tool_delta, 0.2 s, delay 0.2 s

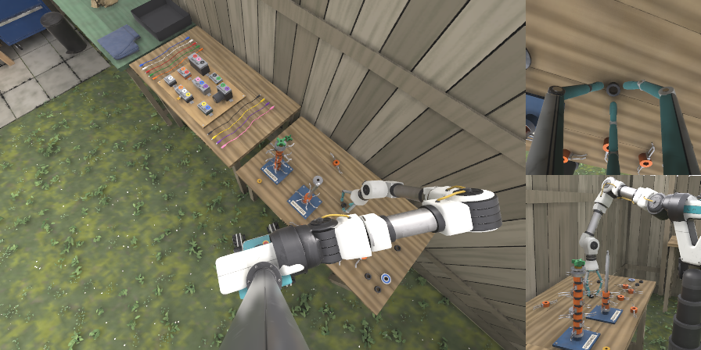R 471 1135 254, -5 100 -1, 52 2 -85, 44, tips 0 -29 199, 25 14 199, -24 14 200. Base. Camera 1163, -1 93 36, 100 1 0

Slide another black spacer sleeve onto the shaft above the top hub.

R501500515500500500499t500500500i500500501m500501499 B500500500
